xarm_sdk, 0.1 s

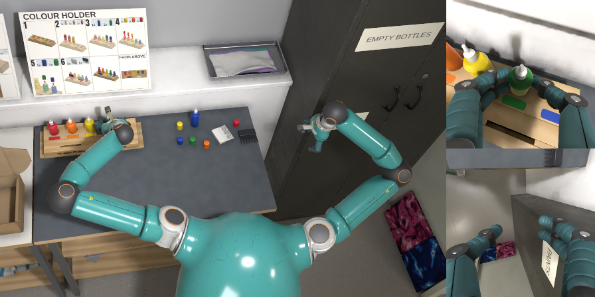R 451 -220 222, 25 6 -97, 94 22 25, 53, tips 0 -36 145, 12 34 147, -12 34 147. L 557 504 70, 65 38 -66, 50 -86 1, 27, tips 0 23 145, 12 -21 146, -12 -22 146. Base. Camera -494 200 1526, 56 -8 -83, 3 -99 11
right.set_servo_cartesian([450.9, -219.6, 222.0, 165.2, -0.3, 103.1])
right.set_gripper_position(355)
right.move_thumb(0.0, -35.6, 145.3)
right.move_index(11.5, 34.1, 146.6)
right.move_middle(-11.5, 34.1, 146.6)
left.set_servo_cartesian([556.6, 503.6, 69.9, 179.3, -49.0, 30.8])
left.set_gripper_position(183)
left.move_thumb(0.0, 22.7, 145.0)
left.move_index(11.5, -21.2, 146.3)
left.move_middle(-11.5, -22.0, 146.0)
base.move(0.0, 0.0, 0.0)

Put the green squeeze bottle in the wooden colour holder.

right.set_gripper_position(359)
right.move_thumb(0.0, -35.1, 145.3)
right.move_index(11.5, 33.7, 146.7)
right.move_middle(-11.5, 33.6, 146.7)
left.set_servo_cartesian([556.8, 503.8, 69.1, 179.3, -49.0, 30.8])
left.set_gripper_position(92)
left.move_thumb(0.0, 22.3, 145.0)
left.move_index(11.5, -20.7, 146.3)
left.move_middle(-11.5, -21.5, 146.1)
base.move(-0.1, 0.1, 0.0)
